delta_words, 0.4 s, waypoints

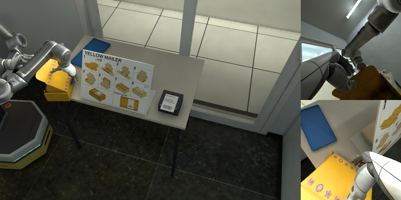R -531 1186 1105, -69 71 12, 72 69 6, 104, tips 8 -15 130, 25 118 132, 7 118 132, -11 118 128. L -657 1109 1098, 89 45 0, -45 89 0, 22, tips 15 -31 134, 24 -70 135, 7 -70 136, -11 -70 131. Base. Camera 2090, -1 79 61, 100 1 0

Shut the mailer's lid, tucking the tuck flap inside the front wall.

R right 0t500500500i500500500m500500501r500500500 L right 11 down 7 tipright 2 open 1t500500500i500500500r500500500 B500500500
